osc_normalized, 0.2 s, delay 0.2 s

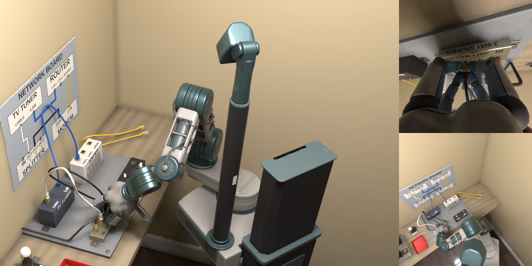R 208 425 63, 53 25 -81, 21 88 42, 15, tips 0 -17 157, 17 0 156, 0 16 156, -16 0 157. Base. Camera -910 912 1312, 64 -47 -61, -55 -83 7

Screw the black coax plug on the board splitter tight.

[0.007, -0.004, 0.009, -0.005, -0.005, 0.530, 0.62, 0.000, 0.007, 0.000, -0.007, 0.000, -0.002, 0.000, 0.012, 0.002, 0.006, 0.000, -0.002, 0.000, 0.000, 0.000]
